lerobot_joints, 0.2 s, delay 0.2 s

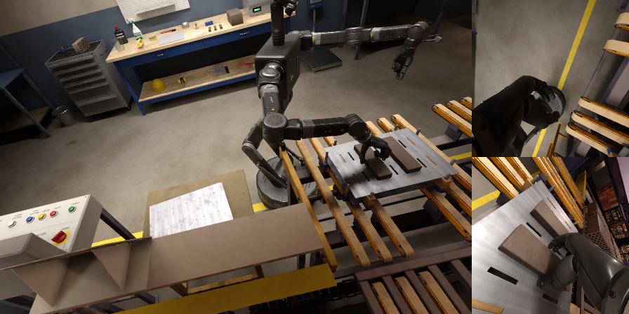R joints 77 69 -84 97 75 -47 -6, 521 -371 230, 11 -20 -97, 83 55 -2, 73, tips 15 3 125, 24 91 126, 7 91 126, -10 40 66, -22 39 59. L joints 84 24 -66 47 77 -107 113, 595 210 304, -8 -65 -75, 9 -76 65, 28, tips 15 -25 124, 24 -68 125, 6 -69 125, -10 -40 66, -22 -39 59. Torso joints 376. Base. Camera 422 -1204 1065, -42 57 -70, 89 42 -18
{"right_j1.pos": 77.1, "right_j2.pos": 69.4, "right_j3.pos": -84.3, "right_j4.pos": 96.9, "right_j5.pos": 75.1, "right_j6.pos": -47.0, "right_j7.pos": -6.4, "right_grip.pos": 76, "right_thumb_x.pos": 15.4, "right_thumb_y.pos": 2.8, "right_thumb_z.pos": 124.7, "right_index_x.pos": 23.6, "right_index_y.pos": 91.3, "right_index_z.pos": 125.6, "right_middle_x.pos": 6.7, "right_middle_y.pos": 91.0, "right_middle_z.pos": 125.7, "right_ring_x.pos": -10.2, "right_ring_y.pos": 39.9, "right_ring_z.pos": 65.5, "right_little_x.pos": -21.8, "right_little_y.pos": 39.1, "right_little_z.pos": 59.3, "left_j1.pos": 84.3, "left_j2.pos": 24.4, "left_j3.pos": -65.7, "left_j4.pos": 47.3, "left_j5.pos": 77.1, "left_j6.pos": -106.9, "left_j7.pos": 112.6, "left_grip.pos": 29, "left_thumb_x.pos": 15.4, "left_thumb_y.pos": -25.4, "left_thumb_z.pos": 124.2, "left_index_x.pos": 23.7, "left_index_y.pos": -68.2, "left_index_z.pos": 125.3, "left_middle_x.pos": 5.9, "left_middle_y.pos": -68.7, "left_middle_z.pos": 125.1, "left_ring_x.pos": -10.1, "left_ring_y.pos": -40.5, "left_ring_z.pos": 66.4, "left_little_x.pos": -21.6, "left_little_y.pos": -38.8, "left_little_z.pos": 59.5, "t1.pos": 376.1, "forward.pos": 0.0, "left.pos": 0.0, "turn_left.pos": 0.0}

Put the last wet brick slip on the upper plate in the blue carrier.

{"right_j1.pos": 81.8, "right_j2.pos": 71.6, "right_j3.pos": -80.7, "right_j4.pos": 100.5, "right_j5.pos": 78.2, "right_j6.pos": -54.7, "right_j7.pos": -6.7, "right_grip.pos": 76, "right_thumb_x.pos": 15.4, "right_thumb_y.pos": 3.2, "right_thumb_z.pos": 124.7, "right_index_x.pos": 23.5, "right_index_y.pos": 91.3, "right_index_z.pos": 125.6, "right_middle_x.pos": 6.7, "right_middle_y.pos": 91.5, "right_middle_z.pos": 125.7, "right_ring_x.pos": -10.2, "right_ring_y.pos": 40.0, "right_ring_z.pos": 65.3, "right_little_x.pos": -21.6, "right_little_y.pos": 39.1, "right_little_z.pos": 59.3, "left_j1.pos": 84.2, "left_j2.pos": 24.5, "left_j3.pos": -65.7, "left_j4.pos": 47.4, "left_j5.pos": 77.2, "left_j6.pos": -106.9, "left_j7.pos": 112.7, "left_grip.pos": 29, "left_thumb_x.pos": 15.3, "left_thumb_y.pos": -25.7, "left_thumb_z.pos": 124.7, "left_index_x.pos": 23.7, "left_index_y.pos": -68.1, "left_index_z.pos": 125.3, "left_middle_x.pos": 5.9, "left_middle_y.pos": -68.5, "left_middle_z.pos": 125.0, "left_ring_x.pos": -10.1, "left_ring_y.pos": -40.6, "left_ring_z.pos": 66.5, "left_little_x.pos": -21.3, "left_little_y.pos": -38.7, "left_little_z.pos": 59.4, "t1.pos": 376.2, "forward.pos": -0.1, "left.pos": -0.2, "turn_left.pos": 0.0}
